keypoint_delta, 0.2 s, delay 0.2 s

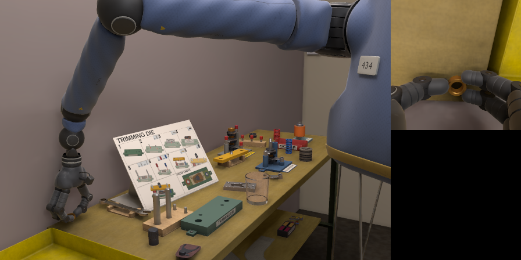R -412 550 1218, -8 100 -3, -51 -7 -86, 17, tips 0 -21 157, 15 17 160, -15 20 160. Base. Camera 573, -1 22 98, 100 3 0

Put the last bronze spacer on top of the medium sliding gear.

R588431485457494494473494519t500506498i500494497m500494498 B500500500
